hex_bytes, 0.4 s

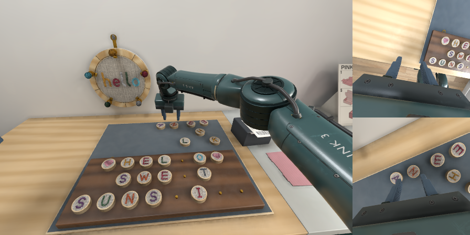R -21 335 539, 4 95 32, 100 -1 -9, 49. L -383 182 206, -1 99 14, 100 0 7, 50. Base. Camera 412, 0 53 85, 100 0 0

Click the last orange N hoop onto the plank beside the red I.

8BF85A8A582780E7448CD8008008008008008008CC800800800
